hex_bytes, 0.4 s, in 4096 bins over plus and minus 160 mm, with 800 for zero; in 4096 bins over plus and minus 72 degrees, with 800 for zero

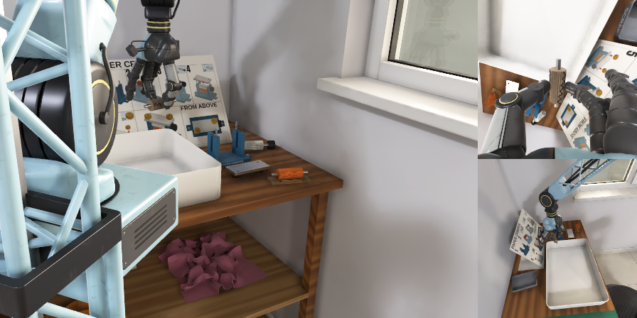R -198 324 1258, 0 100 0, -75 1 66, 24, tips 0 -25 175, 30 96 176, 0 22 177, -30 108 171. Camera 522, 2 36 93, 100 -4 0

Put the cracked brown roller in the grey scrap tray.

B7AAFC85E8047FF71DF10800800800800800800800800800800800800
